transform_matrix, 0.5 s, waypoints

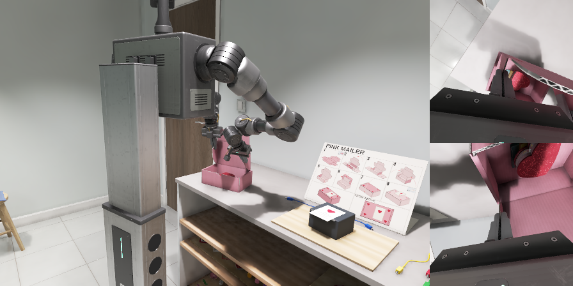R 515 -109 152, 68 0 -73, 0 100 0, 2. L 524 94 192, 28 3 -96, 17 -99 1, 2. Base. Camera -690 -746 542, 80 55 -22, 57 -82 2
right matrix: -0.734 -0.001 0.679 0.515 0.002 1.000 0.004 -0.109 -0.679 0.005 -0.734 0.152; gripper: 0.002
left matrix: 0.946 0.171 0.276 0.524 0.168 -0.985 0.035 0.094 0.277 0.014 -0.961 0.192; gripper: 0.002
base: 0.000 0.000 0.000

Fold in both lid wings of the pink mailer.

right matrix: -0.543 0.000 0.839 0.498 0.005 1.000 0.003 -0.110 -0.839 0.006 -0.543 0.131; gripper: 0.004
left matrix: 0.851 0.166 0.499 0.497 0.167 -0.985 0.042 0.093 0.498 0.048 -0.866 0.175; gripper: 0.004
